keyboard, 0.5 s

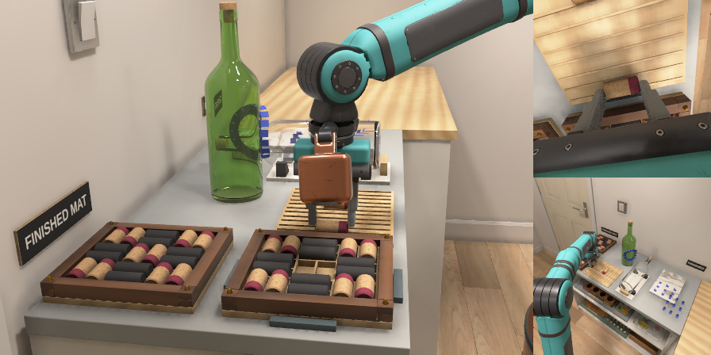R 90 366 893, 0 100 0, 98 0 -20, 49. Camera 405, -1 32 95, 100 3 0

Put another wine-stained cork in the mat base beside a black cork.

> a1 r20 s2 q2 x10
